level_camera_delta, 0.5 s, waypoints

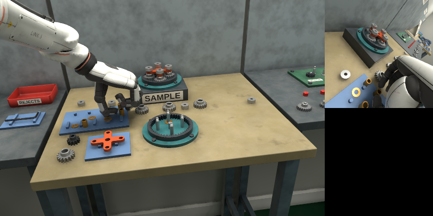R -150 421 770, 2 100 1, 90 -3 44, 11, tips 24 44 155, 25 89 157, 9 62 105, -14 57 94, -31 56 85. Base. Camera 1289, -3 47 88, 100 6 0

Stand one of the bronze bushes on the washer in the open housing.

R501506500500500500499t500501500i500499500m500500500r500500500l500500500
